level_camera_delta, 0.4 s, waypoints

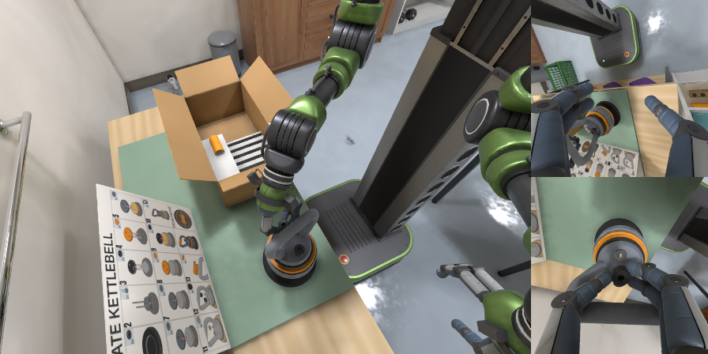R 11 569 242, 12 98 -14, 67 2 74, 18, tips 0 -17 145, 12 18 146, -12 18 146. L 308 512 70, -3 90 43, 6 43 -90, 70, tips 0 44 145, 12 -43 147, -12 -43 147. Base. Camera 776, -4 83 55, 100 5 0

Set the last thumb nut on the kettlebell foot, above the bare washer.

R501504498499500500485t500511497i500491496m500490496 L500500501500500500501t500500500i500499500m500499500 B500500500
